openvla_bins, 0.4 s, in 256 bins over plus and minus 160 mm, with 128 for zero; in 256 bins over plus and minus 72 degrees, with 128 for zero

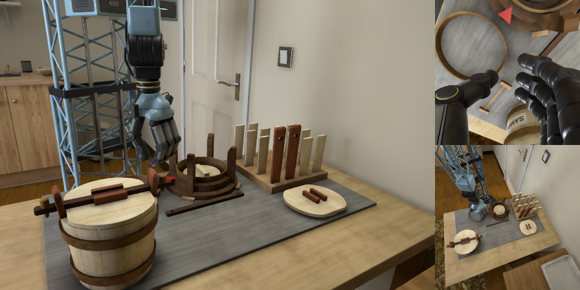R -179 27 835, -2 94 35, 89 18 -42, 26, tips 0 -26 176, 30 23 178, 0 23 178, -30 24 178. Base. Camera 471, 3 -94 -34

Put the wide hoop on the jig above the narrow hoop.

117 187 141 127 146 135 44 128 128 128 128 128 128 128 128 128 128 128 128 128 128 128
